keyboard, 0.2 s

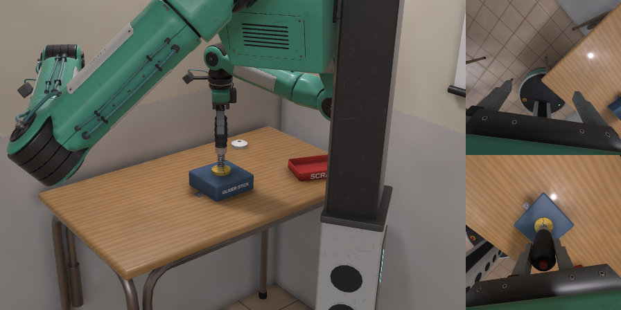R -32 677 1710, 0 100 -1, -5 1 100, 37. L -348 576 1291, 0 100 0, 31 0 95, 110. Base. Camera 869, 0 41 91, 100 -1 0

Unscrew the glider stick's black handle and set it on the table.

R> q1 x10
